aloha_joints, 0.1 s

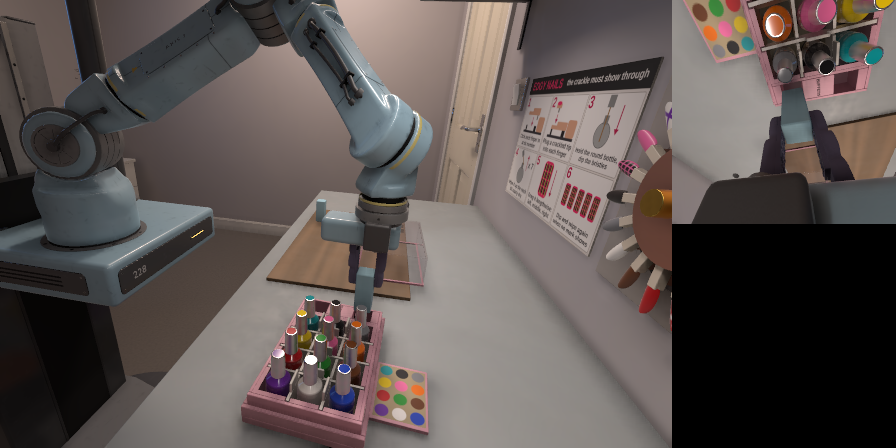R joints -20 52 -45 96 29 60 34, 600 -81 108, 0 0 -100, -100 6 -1, 25. Torso joints 495. Base. Camera 604 -494 342, -14 92 -36, 98 18 6
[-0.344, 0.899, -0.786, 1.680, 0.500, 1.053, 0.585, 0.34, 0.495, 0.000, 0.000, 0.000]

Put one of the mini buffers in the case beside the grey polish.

[-0.345, 0.912, -0.784, 1.676, 0.505, 1.047, 0.589, 0.30, 0.495, 0.000, 0.000, 0.000]
